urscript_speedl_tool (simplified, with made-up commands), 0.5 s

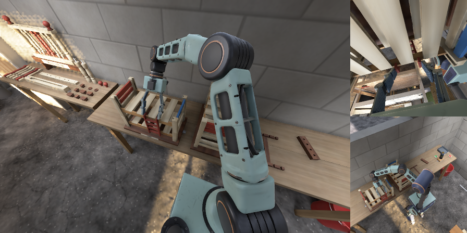R -126 481 388, -19 82 -54, 94 0 -33, 81. Base. Camera 714, 0 80 61, 100 0 0

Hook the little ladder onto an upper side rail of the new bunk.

speedl(in_tool([0.005, 0.001, 0.009, -0.01, 0.00, 0.00]), a=5)
rq_move(77)
set_base([0.000, 0.000, 0.000])
